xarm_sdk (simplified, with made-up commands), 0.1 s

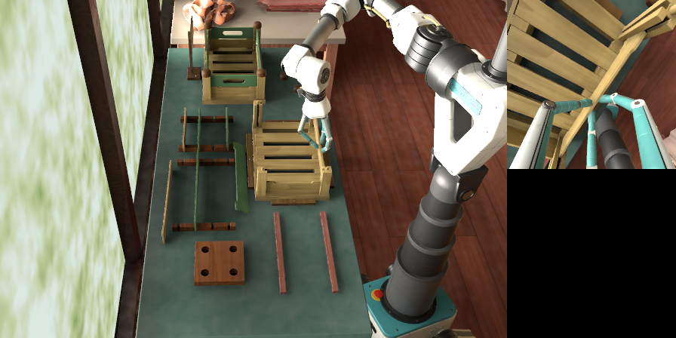R 228 -364 68, -14 4 -99, -93 33 14, 17, tips 0 -4 197, 17 11 200, -17 11 200. Base. Camera 949 829 1328, -27 -65 -71, -93 36 2
arm.set_servo_cartesian([227.8, -364.0, 67.7, 171.8, -0.3, -109.2])
arm.set_gripper_position(82)
arm.move_thumb(0.0, -4.4, 197.4)
arm.move_index(16.5, 11.0, 200.0)
arm.move_middle(-17.2, 10.7, 200.0)
base.move(0.0, 0.0, 0.0)

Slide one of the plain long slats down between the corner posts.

arm.set_servo_cartesian([227.9, -364.2, 58.1, 172.1, -0.2, -109.3])
arm.set_gripper_position(68)
arm.move_thumb(0.0, -1.5, 196.4)
arm.move_index(16.5, 9.3, 199.7)
arm.move_middle(-16.6, 9.7, 199.8)
base.move(-0.1, -0.1, 0.0)
